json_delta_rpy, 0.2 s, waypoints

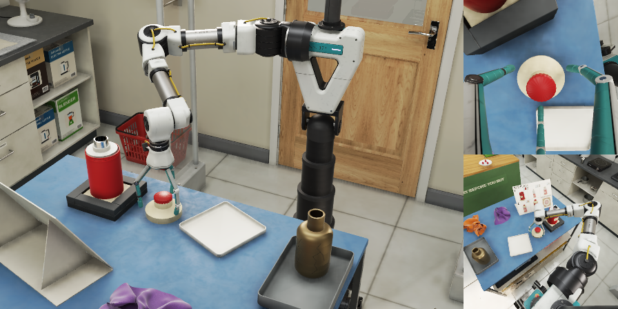R 482 -401 44, 0 0 -100, -52 85 0, 126, tips 0 -70 200, 60 35 200, -60 35 200. Base. Camera 1888 360 1140, -81 -30 -50, -35 94 0

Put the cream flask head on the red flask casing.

{"arm": {"position": {"x": 0.0, "y": -0.5, "z": -24.5}, "rotation": {"roll": 0.0, "pitch": -0.3, "yaw": 0.0}, "thumb": {"thumb_x": 0.0, "thumb_y": -0.3, "thumb_z": 0.0}, "index": {"index_x": 0.4, "index_y": 0.1, "index_z": 0.1}, "middle": {"middle_x": -0.4, "middle_y": 0.2, "middle_z": 0.4}}, "base": {"forward": 0.0, "left": 0.1, "turn_left": 0.0}}
